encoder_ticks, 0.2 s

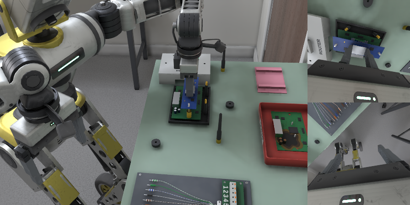R joints 131 60 -95 124 -56 103 -113, 301 -221 213, 0 0 -100, 0 -100 0, 110. L joints 91 67 -81 130 -84 97 -91, 333 241 73, 1 -1 -100, 43 -90 1, 37. Torso joints 284. Base. Camera 733 -459 725, -46 60 -66, 82 56 -7
3536,2731,964,3457,1412,3222,761,110,3079,2809,1130,3526,1094,3150,1014,37,284,0,0,2048

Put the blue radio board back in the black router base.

3536,2731,963,3457,1412,3222,761,110,3076,2805,1129,3522,1092,3148,1014,29,284,0,0,2048
